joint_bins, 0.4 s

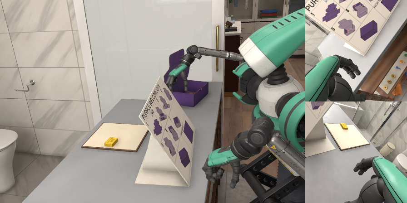R joints 102 123 -72 117 118 -68 -14, 362 -463 125, 0 18 -98, 98 20 3, 72, tips 15 3 125, 24 90 125, 6 90 126, -10 40 66, -21 39 60. L joints 17 63 26 135 92 -92 -5, 394 267 101, -1 1 -100, -70 71 2, 40, tips 15 -19 125, 24 -74 125, 7 -74 125, -10 -40 66, -21 -39 59. Torso joints 150. Base. Camera 653 927 645, -10 -92 -38, -99 14 -8

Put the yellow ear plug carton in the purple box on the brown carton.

112 67 138 107 104 143 142 192 128 128 128 128 128 128 128 128 128 128 128 128 128 128 128 128 127 129 128 128 128 128 106 128 128 128 128 128 128 128 128 128 128 128 128 128 128 128 128 128 128 128
